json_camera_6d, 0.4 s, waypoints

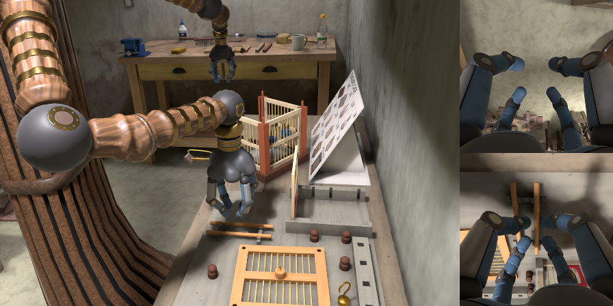R 11 145 1056, 7 89 44, 83 -30 47, 33, tips 0 -26 179, 26 0 179, 0 27 179, -27 0 179. L -33 -398 2113, 6 89 44, 62 31 -72, 60, tips 0 40 179, 39 0 179, 0 -40 179, -40 0 179. Camera 673, -7 -90 -44
{"right": {"position": [0.011, 0.145, 1.056], "rotation": [-0.554, -0.337, 0.761, 0.830, -0.295, 0.473], "gripper": 0.033, "thumb": [0.000, -0.026, 0.179], "index": [0.026, 0.000, 0.179], "middle": [0.000, 0.027, 0.179], "ring": [-0.027, 0.000, 0.179]}, "left": {"position": [-0.033, -0.398, 2.113], "rotation": [0.785, -0.319, 0.531, 0.616, 0.315, -0.722], "gripper": 0.060, "thumb": [0.000, 0.040, 0.179], "index": [0.039, 0.000, 0.179], "middle": [0.000, -0.040, 0.179], "ring": [-0.040, 0.000, 0.179]}}

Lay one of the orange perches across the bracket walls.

{"right": {"position": [0.028, 0.173, 1.065], "rotation": [-0.559, -0.332, 0.760, 0.826, -0.295, 0.479], "gripper": 0.033, "thumb": [0.000, -0.027, 0.179], "index": [0.027, 0.000, 0.179], "middle": [0.000, 0.027, 0.179], "ring": [-0.027, 0.000, 0.179]}, "left": {"position": [-0.033, -0.398, 2.113], "rotation": [0.788, -0.318, 0.527, 0.612, 0.313, -0.726], "gripper": 0.061, "thumb": [0.000, 0.041, 0.179], "index": [0.039, 0.000, 0.179], "middle": [0.000, -0.040, 0.179], "ring": [-0.040, 0.000, 0.179]}}
